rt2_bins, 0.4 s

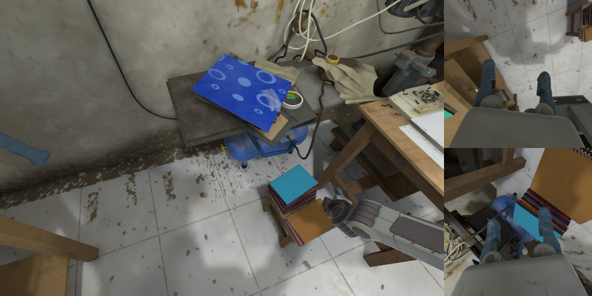R 463 -400 461, 57 -34 -75, -64 39 -66, 64. L 413 291 890, 15 -4 -99, -30 -96 0, 72. Base. Head -3 54. Camera 233 -4 1127, 58 -3 -81, -5 -100 0

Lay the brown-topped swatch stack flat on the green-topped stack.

0 128 127 127 128 128 128 28 128 128 128 128 128 128 1 128 128 128 128 128
